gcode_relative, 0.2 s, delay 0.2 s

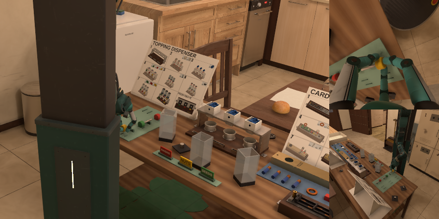R 304 3 40, 10 -5 -99, -5 100 -5, 17, tips 0 -22 152, 4 3 148, -21 12 152. Base. Camera -1170 -494 883, 88 19 -43, 24 -97 6

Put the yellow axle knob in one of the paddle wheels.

G91 G1 X-1.4 Y-37.8 Z38.0 A0.0 B0.0 C0.0 S2.8
